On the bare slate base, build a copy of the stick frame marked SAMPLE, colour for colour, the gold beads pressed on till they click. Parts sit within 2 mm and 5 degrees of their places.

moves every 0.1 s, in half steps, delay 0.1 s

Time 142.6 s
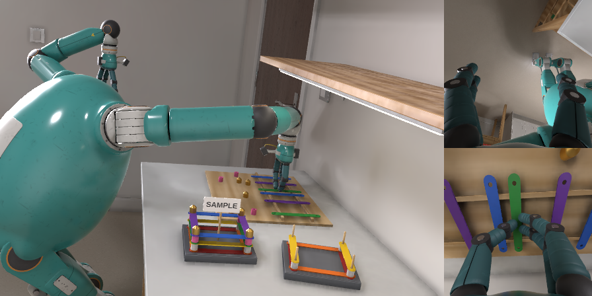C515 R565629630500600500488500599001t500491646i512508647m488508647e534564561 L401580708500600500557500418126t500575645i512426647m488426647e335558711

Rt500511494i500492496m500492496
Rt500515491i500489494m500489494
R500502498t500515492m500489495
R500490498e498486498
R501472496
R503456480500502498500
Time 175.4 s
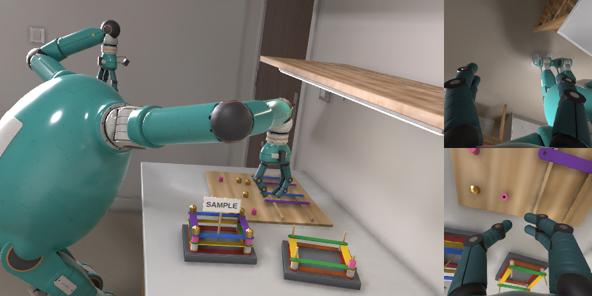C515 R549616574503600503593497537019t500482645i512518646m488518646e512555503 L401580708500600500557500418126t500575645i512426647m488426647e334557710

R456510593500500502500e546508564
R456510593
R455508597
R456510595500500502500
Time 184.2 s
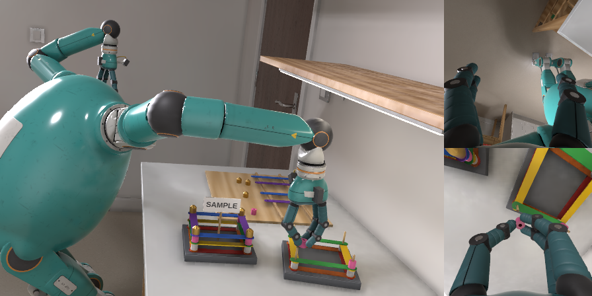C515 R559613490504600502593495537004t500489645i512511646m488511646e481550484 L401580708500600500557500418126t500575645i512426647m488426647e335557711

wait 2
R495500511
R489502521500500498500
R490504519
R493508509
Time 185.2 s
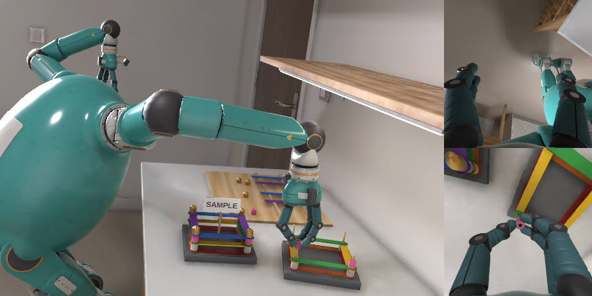C515 R557616494505600502593495537004t500489645i512511646m488511646e479550483 L401580708500600500557500418126t500575645i512426647m488426647e335557711

R500530500
R500528500
R500516500
R500506500
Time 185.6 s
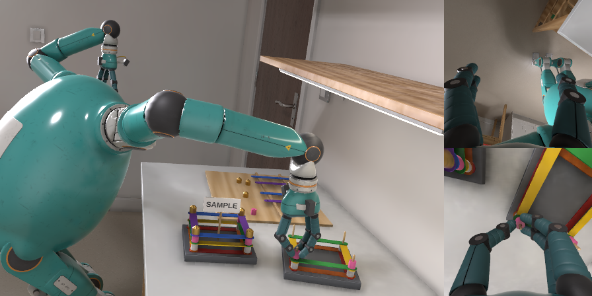C515 R557622494505600502593495537004t500489645i512511646m488511646e480550483 L401580708500600500557500418126t500575645i512426647m488426647e335557711

hold
hold
Rt500505498m500495498
Rt500502499i500499499m500498499
Rt500499500i500501500m500501500
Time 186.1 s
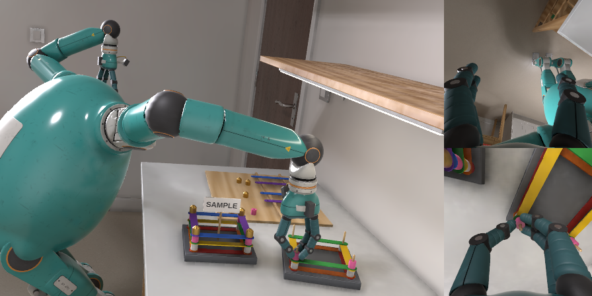C515 R557623494505600502593495537005t500489645i512511646m488511646e480550483 L401580708500600500557500418126t500575645i512426647m488426647e335557711

Rt500498500i500502500m500502500
Rt500497500i500503500m500503500
Rt500496500i500505500m500504500
Rt500495500i500505500m500505500
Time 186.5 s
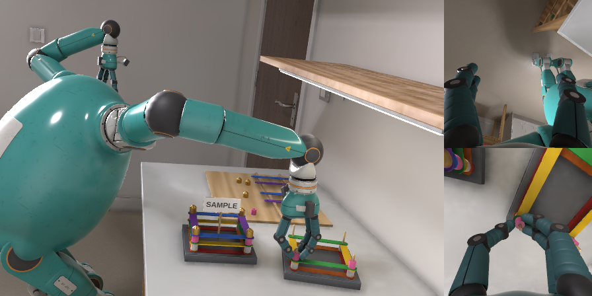C515 R557623494505600502593495537010t500486645i512514646m488513647e480550483 L401580708500600500557500418126t500575645i512426647m488426647e335557711

Rt500495500
hold
hold
hold
hold
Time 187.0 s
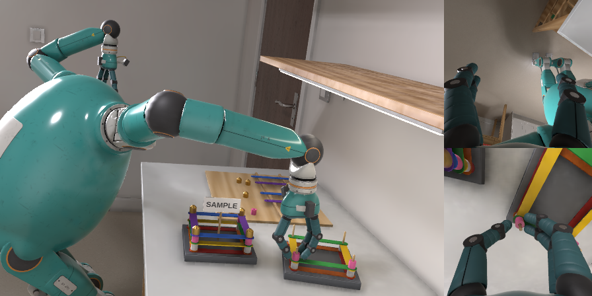C515 R557623494505600502593495537020t500481645i512518646m488518647e480550483 L401580708500600500557500418126t500575645i512426647m488426647e335557711

R500496500
R500486500
R500472500
R499454504
R498444514
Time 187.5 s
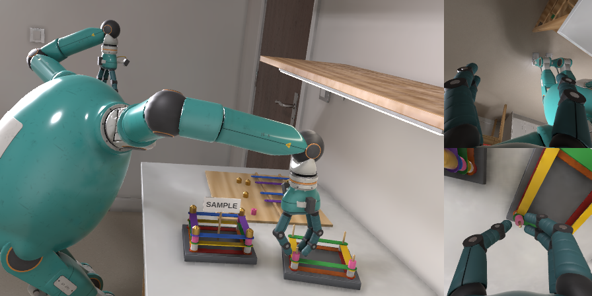C515 R557619494505600502593494537020t500481645i512518646m488518647e479550483 L401580708500600500557500418126t500575645i512426647m488426647e335557711

R494460548e502500500
R489486583498500502500e512500504
R487498599e519500507
R483500601500500502500e523502509
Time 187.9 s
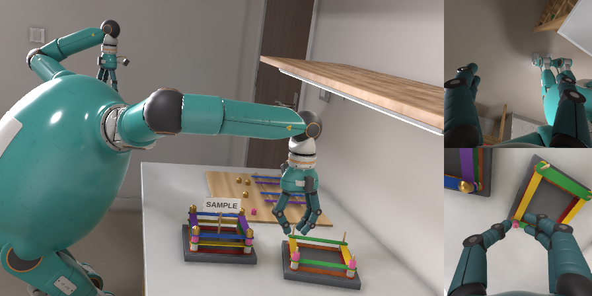C515 R556611504505600501593495537020t500481645i512518646m488518647e480549483 L401580708500600500557500418126t500575645i512426647m488426647e335557711

R481500600
R477500600500500502500
R473500599
R471502599502500502500
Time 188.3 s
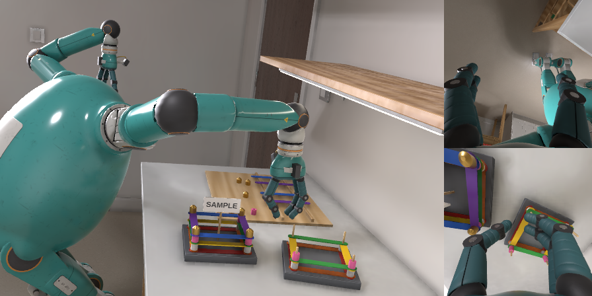C515 R552611526504600500593496537020t500481645i512518646m488518647e485549486 L401580708500600500557500418126t500575645i512426647m488426647e335557711

R469502597502498502500
R466506594
R464514592500500502500
R462520592
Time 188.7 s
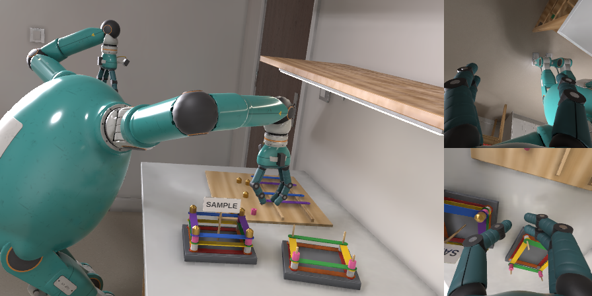C515 R545612548503600500592497538020t500481645i512518646m488518647e494550490 L401580708500600500557500418126t500575645i512426647m488426647e335557711

R460522590502500502500
R456524589502500502500
R453524587
R451522586502500502500
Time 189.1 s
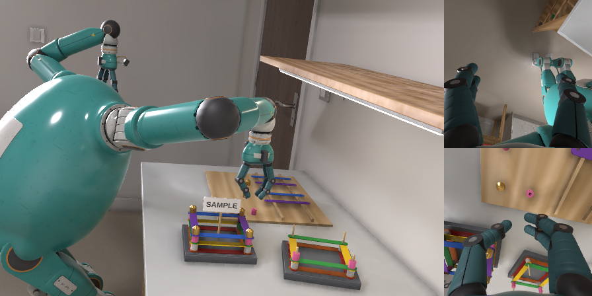C515 R536616568502600500593498538020t500481645i512518646m488518647e506553498 L401580708500600500557500418126t500575645i512426647m488426647e335557711

R453520581e553514557
R454520573500500502500e549508559
R462516558500500502500e538508549
R471512541e527512540
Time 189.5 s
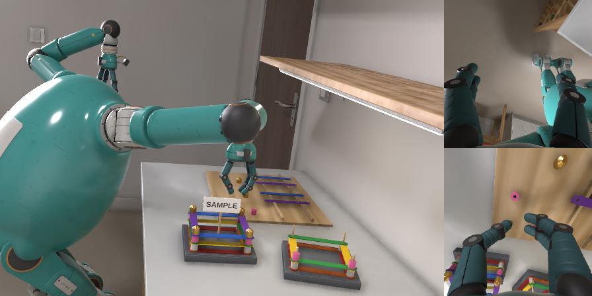C515 R525621587501600500593499538020t500481645i512518646m488518647e519556511 L401580708500600500557500418126t500575645i512426647m488426647e335557711

R483506524
R493504511
hold
hold
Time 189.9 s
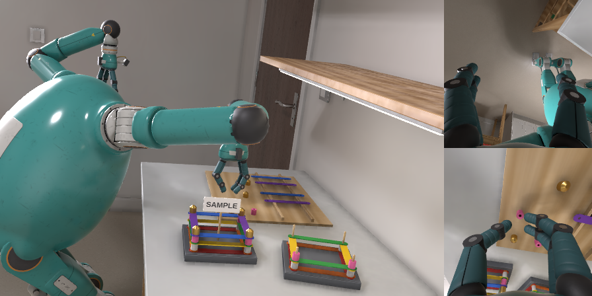C515 R521623593500600500593500538020t500481645i512518646m488518647e523558517 L401580708500600500557500418126t500575645i512426647m488426647e335557710

R500500500
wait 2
R500510502
R500522502
R500532502
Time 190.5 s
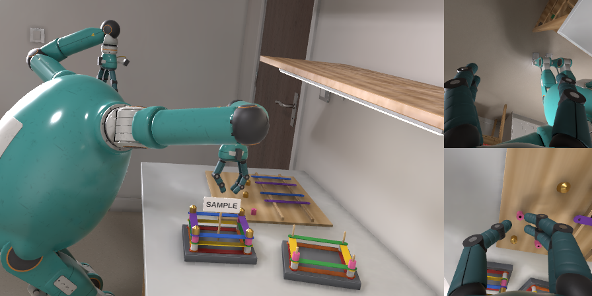C515 R521624593500600500593500538020t500481645i512518646m488518647e523559518 L401580708500600500557500418126t500575645i512426647m488426647e335557710

R502534502
R500528500
R500518500
hold
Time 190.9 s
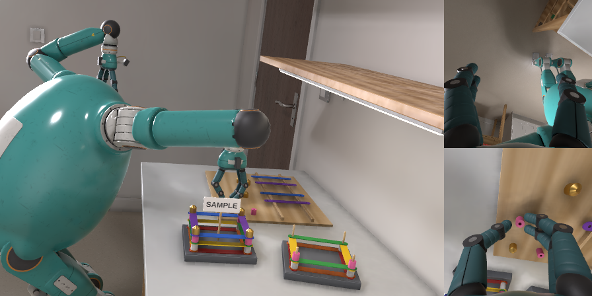C515 R521630593500600500593500538020t500481645i512518646m488518647e524561519 L401580708500600500557500418126t500575645i512426647m488426647e334557710

hold
hold
Rt500504501i500496501m500495500
hold
Rt500504500i500496500m500495500
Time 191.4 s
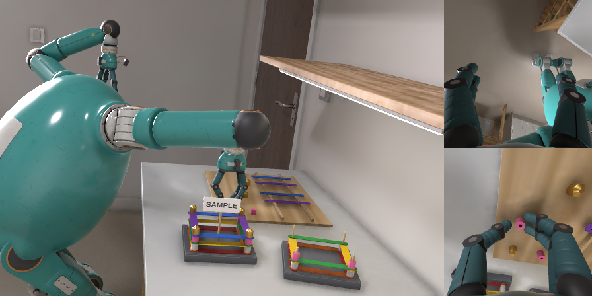C515 R521631593500600500593500538019t500481645i512518646m488517647e524561519 L401580708500600500557500418126t500575645i512426647m488426647e335557710

Rt500506500i500494500m500495500
Rt500506500i500494500m500495500
Rm500495500
Rt500501499i500499499m500499499
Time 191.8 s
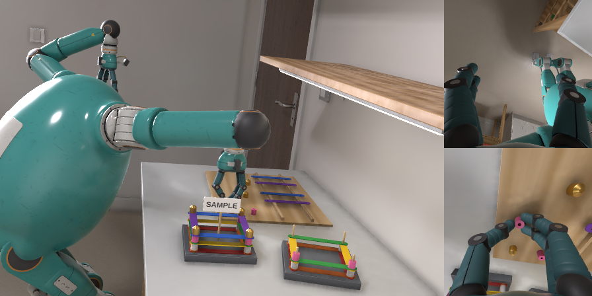C515 R521631593500600500593500538007t500487646i512512647m488512647e524561519 L401580708500600500557500418126t500575645i512426647m488426647e335557710

Rt500504497i500497498m500497498
Rt500508496i500494497m500495497
Rt500510496i500493497m500493497
R500494500
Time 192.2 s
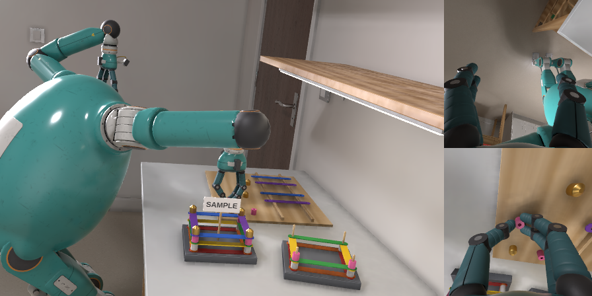C515 R521631593500600500593500538005t500488645i512511647m488511646e524561519 L401580708500600500557500418126t500575645i512426647m488426647e335557710

R500480500t500508497
R504462497
R509446491
R526448473
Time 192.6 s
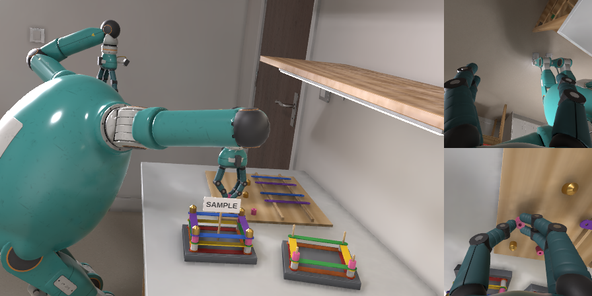C515 R521627593500600500593500538004t500489645i512511646m488510646e524560518 L401580708500600500557500418126t500575645i512426647m488426647e335557710

R551468448
R567484432500500498500
R570492426
R572492427
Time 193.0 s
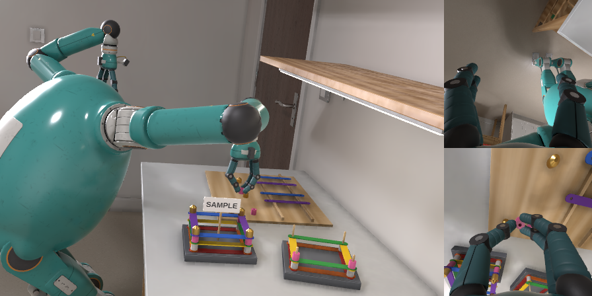C515 R531619583500600501593500538004t500489645i512511646m488510646e517556508 L401580708500600500557500418126t500575645i512426647m488426647e334557710

R572492429
R572492429500500498500
R572492427m500496499
R572490427500500498500
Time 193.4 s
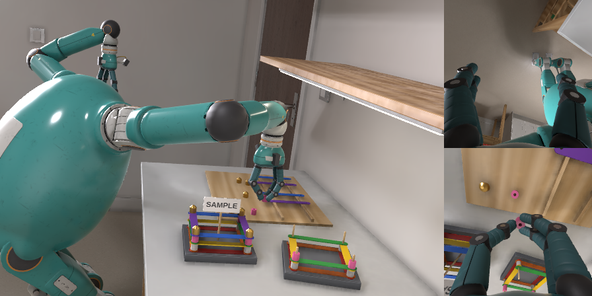C515 R547617566501600501593499538003t500490645i512511646m488508645e509554500 L401580708500600500557500418126t500575645i512426647m488426647e334557710

R572488427
R572484427500500498500
R572482429
R572482429501500496500
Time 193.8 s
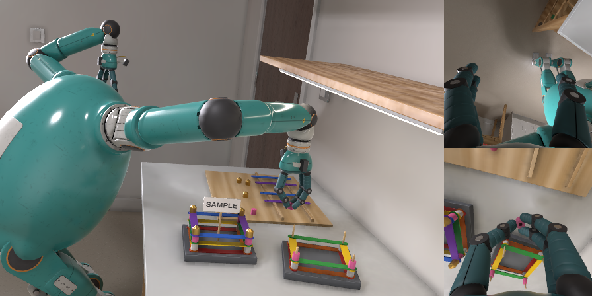C515 R563615550501600502593498538002t500490645i512511646m488508646e506553498 L401580708500600500557500418126t500575645i512426647m488426647e334557710

R572488427
R572494427
R574498427498500498500
R567500434
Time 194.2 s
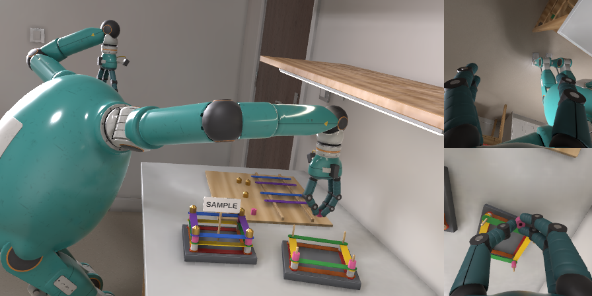C515 R579612533502600503593497538002t500490645i512511646m488508646e509554500 L401580708500600500557500418126t500575645i512426647m488426647e334557710

R558502441
R544504455500500498500e523508525
R528508473i500493497m500498499
R516506488
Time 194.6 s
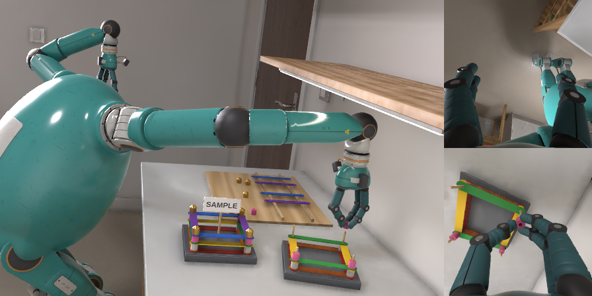C515 R591612520503600503593496538002t500490645i512511646m488508646e515558506 L401580708500600500557500418126t500575645i512426647m488426647e334557710

R505506495498500498500
hold
hold
hold
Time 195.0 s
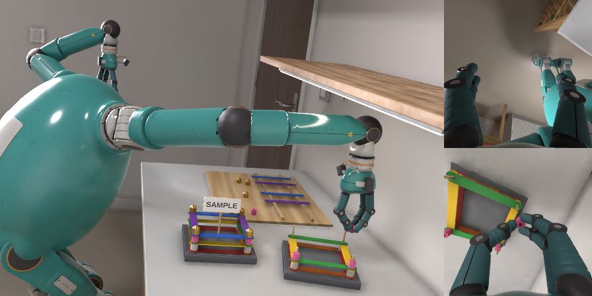C515 R593613518504600502592495538002t500490645i512511646m488508645e516558507 L401580708500600500557500418126t500575645i512426647m488426647e334557710

hold
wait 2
R495502511502500500500
R488504519504500501500
R488506517
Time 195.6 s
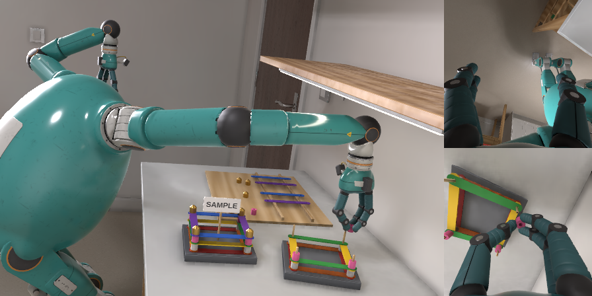C515 R592614520504600503592495538002t500490645i512511646m488508645e516558506 L401580708500600500557500418126t500575645i512426647m488426647e334557710

R493508511
R497510506
R498514502
R500520500i500492497m500499500
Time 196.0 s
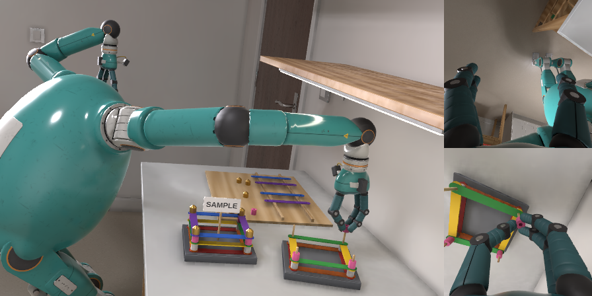C515 R591616522504600504593495538002t500490645i512511646m488508645e515558505 L401580708500600500557500418126t500575645i512426647m488426647e334557710

R500528500
R500532500
R500528500
R500516500
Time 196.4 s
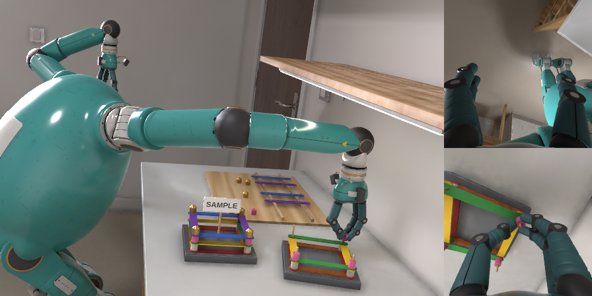C515 R591622522504600504593495538002t500490645i512511646m488508646e515559505 L401580708500600500557500418126t500575645i512426647m488426647e334557710

R500506500
hold
hold
Rt500505498i500494498
Rt500502499i500498499m500499500
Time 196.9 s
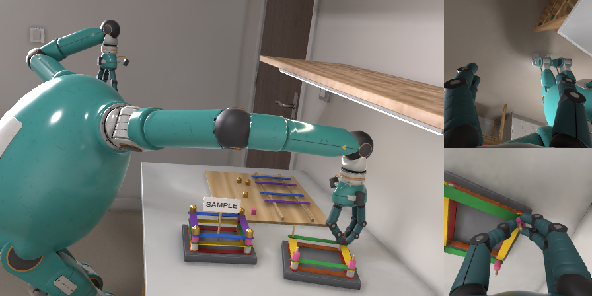C515 R591623522504600504593495538002t500490645i512511646m488508646e515559505 L401580708500600500557500418126t500575645i512426647m488426647e334557710

Rt500499500i500501500m500501500
Rt500498500i500502500m500503500
Rt500497500i500503500m500504500
Rt500496500i500503500m500506500
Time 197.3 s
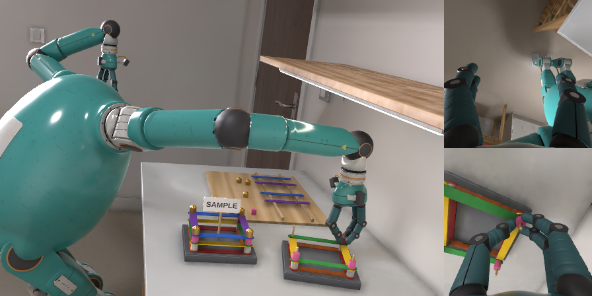C515 R591623522504600504593495538005t500489645i512514647m488508646e515559505 L401580708500600500557500418126t500575645i512426647m488426647e334557710

Rt500493500i500505499m500509500
Rm500509500
Ri500502500m500505501
hold
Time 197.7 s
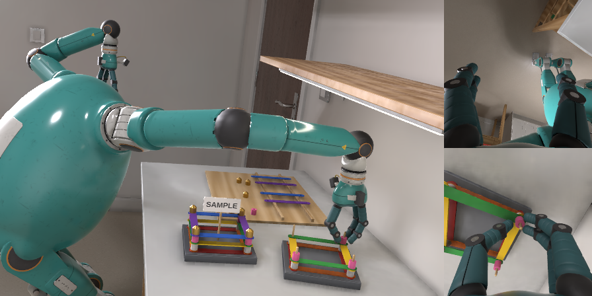C515 R591623522504600504593495538017t500483645i512518646m488517646e515559505 L401580708500600500557500418126t500575645i512426647m488426647e334557710

hold
Ri500499500m500499500
R500496500
R500486500
R500470500
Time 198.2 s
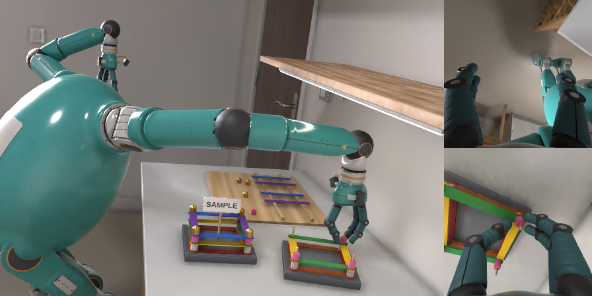C515 R591622522504600504592495538020t500481645i512518647m488518647e515559505 L401580708500600500557500418126t500575645i512426647m488426647e334557710

R495452505
R486444514
R463466538
R440492563500500502500
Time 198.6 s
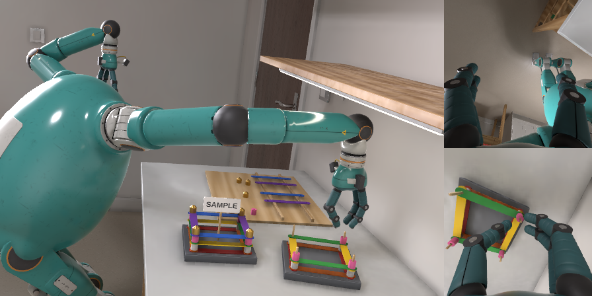C515 R589612525504600504593494537020t500481645i512518647m488518647e513557504 L401580708500600500557500418126t500575645i512426647m488426647e334557710

R430506574498500504500
R430510576
R430516576
R428520573499500504500
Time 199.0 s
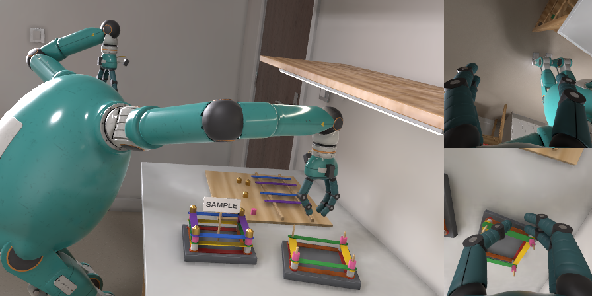C515 R574614541503600503593496538020t500481645i512518647m488518647e508554499 L401580708500600500557500418126t500575645i512426647m488426647e334557710

R428522573
R430520576500500502500
R430518576500500502500
R430520574499500504500
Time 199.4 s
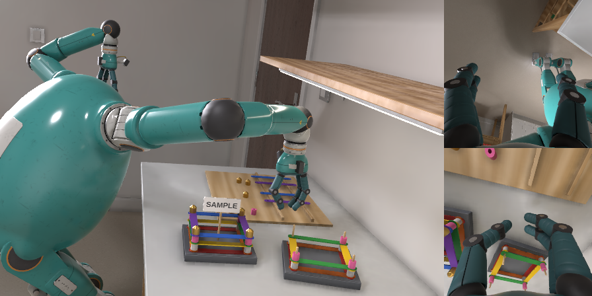C515 R558618558502600502593498538020t500481645i512518647m488518647e507553499 L401580708500600500557500418126t500575645i512426647m488426647e334557710

R433520570499500504500
R437518567
R451512552500500502500
R463510538e517504522
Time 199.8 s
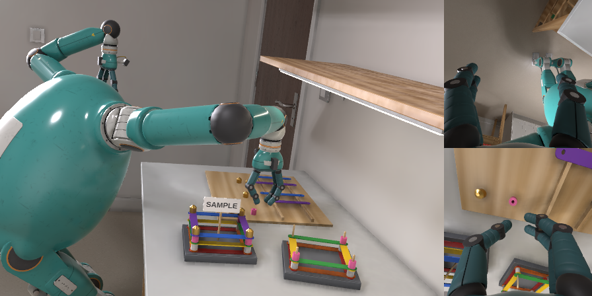C515 R544622573500600501593499538020t500481645i512518647m488518647e512556503 L401580708500600500557500418126t500575645i512426647m488426647e334557710

R477506523e510498515
R488502513
hold
hold
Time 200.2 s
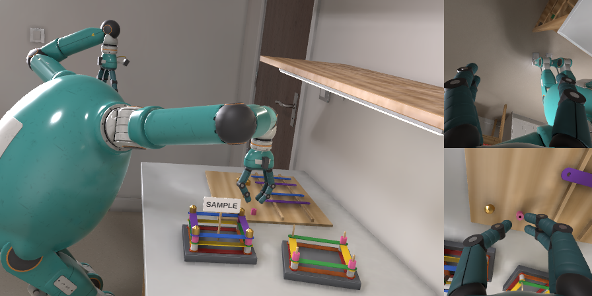C515 R539623577500600500593500538020t500481645i512518647m488518647e515556506 L401580708500600500557500418126t500575645i512426647m488426647e335557711

hold
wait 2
R502510502
R502522502
R502532502
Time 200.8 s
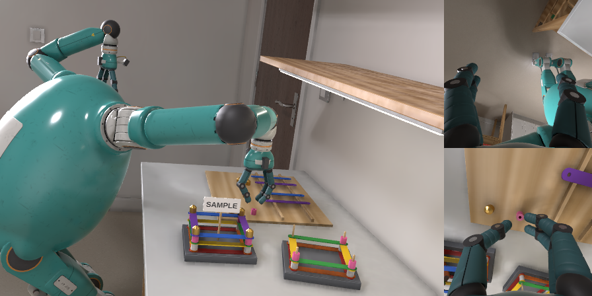C515 R539624578500600501593500538020t500481645i512518647m488518647e515556506 L401580708500600500557500418126t500575645i512426647m488426647e335557710

R500534502
R500526500
R500516500498500500500
R500508500
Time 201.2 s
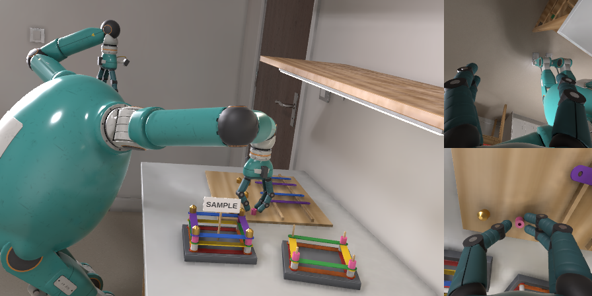C515 R540631578500600500593500538020t500481645i512518647m488518647e516558507 L401580708500600500557500418126t500575645i512426647m488426647e335557710

hold
hold
hold
Rt500504500i500495500m500495500
hold
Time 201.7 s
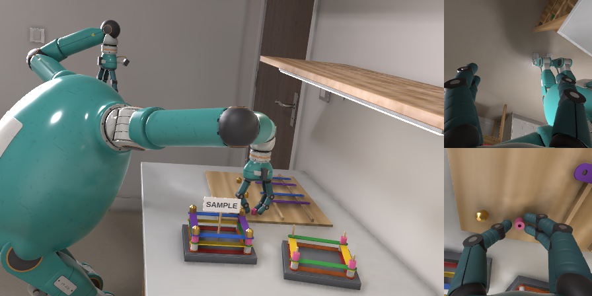C515 R540632578500600500593500538020t500481645i512518647m488518647e517558507 L401580708500600500557500418126t500575645i512426647m488426647e335557710

Ri500495500m500495500
Rt500504500i500495500m500495500
Rt500504500i500495500m500495500
Ri500495500m500495500
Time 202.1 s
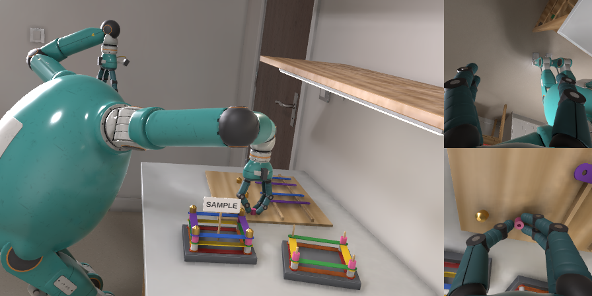C515 R540632578500600500593500538009t500486645i512512647m488512647e517558507 L401580708500600500557500418126t500575645i512426647m488426647e335557710

Rt500499500i500494500m500495500
Rt500502499i500498499m500498499
Rt500506498i500497498m500497498
Rt500510496i500496497m500496497
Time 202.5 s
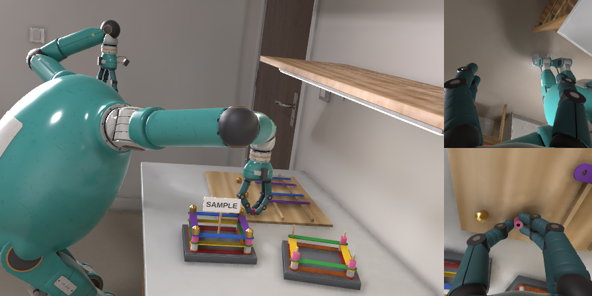C515 R540631578500600500593500538006t500486645i512509647m488509647e517558507 L401580708500600500557500418126t500575645i512426647m488426647e335557710

R500492500
R500478500i500494498m500494498
R503460494
R506444485m500493498
